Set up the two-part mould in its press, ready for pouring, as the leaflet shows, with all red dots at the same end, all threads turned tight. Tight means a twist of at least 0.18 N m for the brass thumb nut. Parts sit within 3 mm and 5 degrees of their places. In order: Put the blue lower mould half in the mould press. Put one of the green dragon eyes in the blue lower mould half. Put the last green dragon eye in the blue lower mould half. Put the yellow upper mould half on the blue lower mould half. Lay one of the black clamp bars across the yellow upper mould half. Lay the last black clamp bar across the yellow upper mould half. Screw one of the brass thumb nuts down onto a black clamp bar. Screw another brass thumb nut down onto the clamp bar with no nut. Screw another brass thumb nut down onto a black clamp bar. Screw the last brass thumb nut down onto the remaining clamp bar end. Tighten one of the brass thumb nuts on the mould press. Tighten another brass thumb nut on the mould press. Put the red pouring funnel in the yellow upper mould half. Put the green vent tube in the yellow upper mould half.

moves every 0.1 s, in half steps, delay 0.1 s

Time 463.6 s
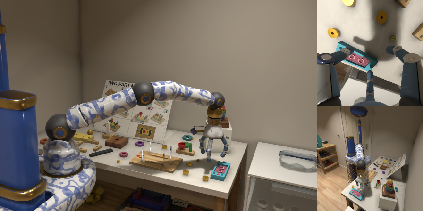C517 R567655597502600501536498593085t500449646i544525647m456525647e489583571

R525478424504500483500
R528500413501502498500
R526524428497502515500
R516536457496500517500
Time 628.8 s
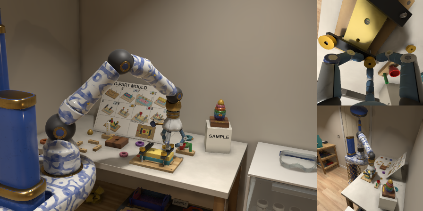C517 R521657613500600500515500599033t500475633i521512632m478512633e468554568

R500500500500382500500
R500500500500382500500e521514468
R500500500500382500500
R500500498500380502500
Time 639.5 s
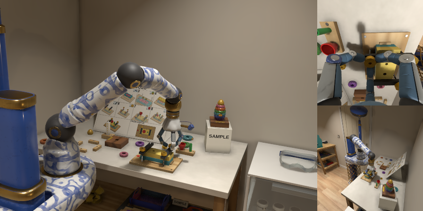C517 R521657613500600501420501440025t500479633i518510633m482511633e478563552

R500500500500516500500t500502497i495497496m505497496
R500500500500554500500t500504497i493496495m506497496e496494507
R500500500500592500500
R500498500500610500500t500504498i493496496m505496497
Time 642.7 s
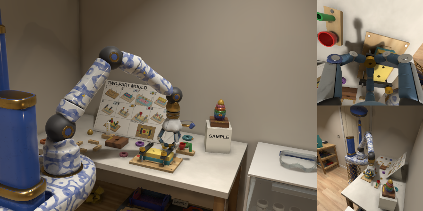C517 R521658613499600501425500434022t500480632i517509632m484509631e455554593

hold
Rt500503498i494497497m505497497
R500498500500500500500t500502499i495498498m503497498
Ri497498498m502498498
R500498500500498500500t500501499i499499499m501499499
R500500500500492500500t500499500i500500499m500500499
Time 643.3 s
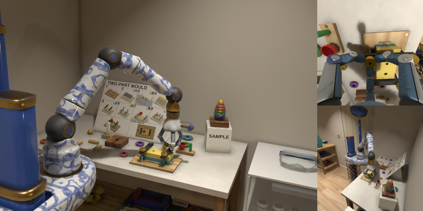C517 R521658613499600501418500443023t500480632i517510632m484509631e454555594

R500500500500472500500i501500500m499500500
R500498500500448500500t500498500i501501500m499501500
R500498500500420500500t500497500i502501500m498501500
R500500498500398500500t500497500i503502500m498502500e514492472
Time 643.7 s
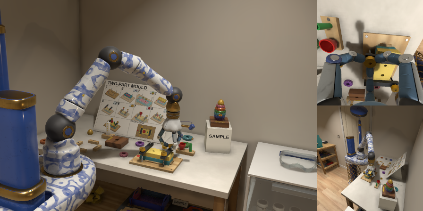C517 R521658613499600501436500423026t500478632i519511633m482510631e456554592

R500500500500388500500
R500500500500388500500t500499500m498501500
R500500500500388500500m498501501
R500500500500388502500
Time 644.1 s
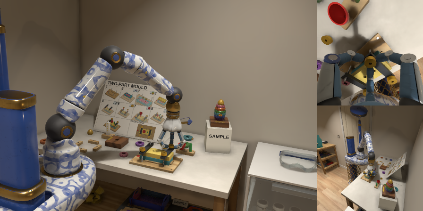C517 R521658613499600501512501401031t500476632i521512632m480512631e458553586

R500500500500388502500
R500500500502386501500
R500498500502386500500t500499501
R500498500500388500500e515500470
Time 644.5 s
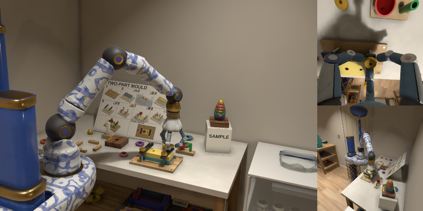C517 R521658613499600501587501451033t500475632i521512633m479512632e461552581

R500500500500388500500
R500500500500388502500
R500500500500388502500
R500500500500388500500
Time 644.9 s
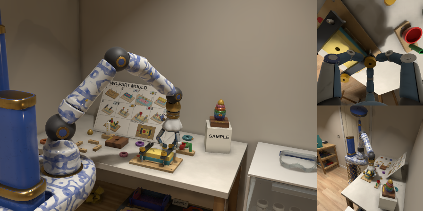C517 R521658613499600500598501520033t500475633i521512633m479512632e464553575

R500500500500386500500
R500500500500386500500
R500500500500388502500
R500500500500388502500
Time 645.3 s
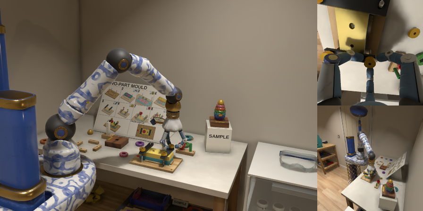C517 R521658613500600500551500586033t500475633i521512633m479512632e467554571

R500500500500388500500e517508469
R498500500500386500500
R500500498500388500500
R500498500500388500500
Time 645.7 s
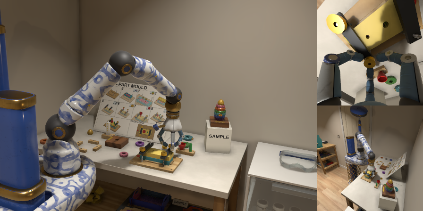C517 R521658613500600500471500596033t500475633i521512633m479512632e470555565

R500498500500386502500
R500500500500386502500
R500500500500388500500
R500500500500396500500e520516471
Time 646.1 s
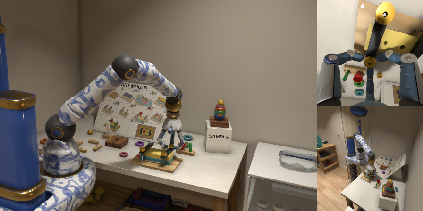C517 R521658613500600500410500544033t500475633i521512633m479512632e474558559

R500500500500434500500
R500500500502476500500
R498500500
R500500500500500500500
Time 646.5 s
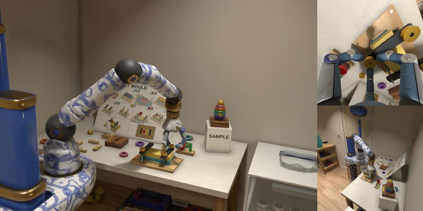C517 R521658613500600501400500505033t500475633i521512633m479512632e475559556

hold
hold
hold
hold
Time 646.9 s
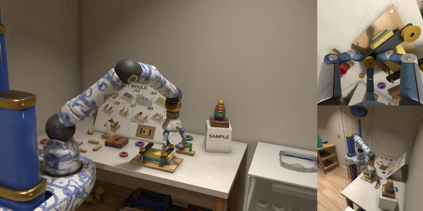C517 R521658613500600500400500505033t500475633i521512633m479512632e476560557

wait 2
R500500498
hold
R500500500
hold
Rt500506500i496498500m504498501
R500500500500502500500
R500500498500506500500i496498500m504498500
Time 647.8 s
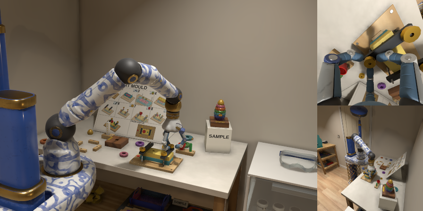C517 R521658613500600500400500505029t500478633i520511633m481511633e476560557

R500500500500508500500t500499500i496497500m505497500
R500500500500534500500t500499499i498499500m501499499
R500500500500576500500t500506496i493496495m508495494
R500500500500606500500t500513492i485492488m516491487
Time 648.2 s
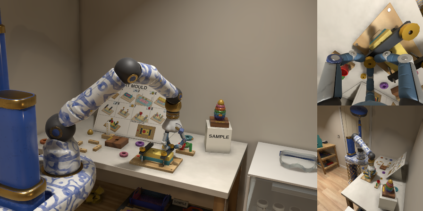C517 R521658613500600500403500524024t500479633i517509633m483510633e474558559

R500498500500616500500t500516490i480489483m520488483
R500496500500618500500i481490485
R500496500500620500500
R500496500500618500500t500513492i482490486m518488485
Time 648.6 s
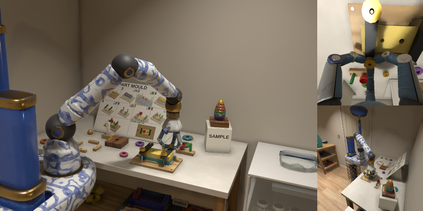C517 R521658613500600501464499593019t500482631i515508631m485510631e470555565

R500496500498618500500m518488486
R500496500498618500500i482491487m517488486e485492524
R498496499500618498500
R498498499500618498500t500512492i483492488m516489487
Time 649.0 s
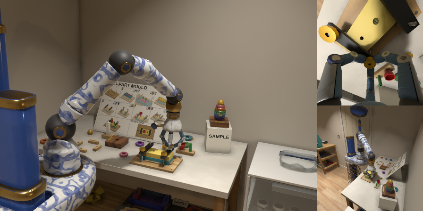C517 R521658613499600500537500593019t500482631i516508631m485510631e467554571

R498498499500618500500
R498496499500612500500t500511493m516488488
R498496499500602500500i484493489m515488488
R498498500500586500500
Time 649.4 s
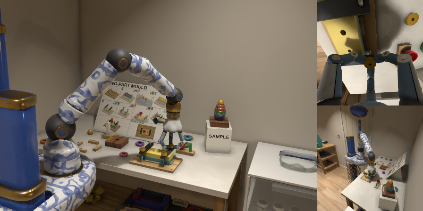C517 R521658613499600500594501535020t500482631i516508631m486511632e464553576

R498498500500572500500
R498498500500564500500i483494489m514488488e494500508
R498498500500560500500t500510493
R498498500500552500500i483495489m513487488
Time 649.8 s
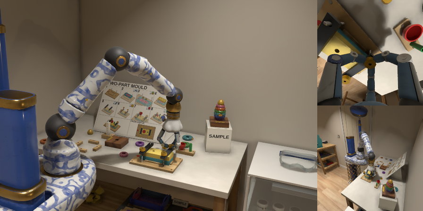C517 R521659613499600501599501483020t500482631i517507631m487512632e463553579

R498498499500536500500i483496489
R498498499500524500500t500510494i483498490m511484489
R498498499498520500500
R498498499498520500500i482500490m510482489
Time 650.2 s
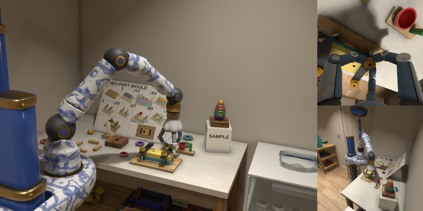C517 R522659613499600501591501459020t500482631i517505631m488514632e462553580

R498498499500520500500
R497498497500522500500i482501490m509481488
R497498497500520500500
R496498499500520500500i486496491m508481489
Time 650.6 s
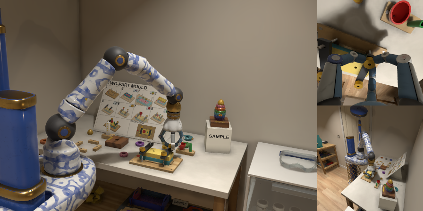C517 R522659613499600501584501446019t500481631i514509631m488513632e462553581

R496498499500520500500
R500498500500494500500m508480488
hold
R498498499
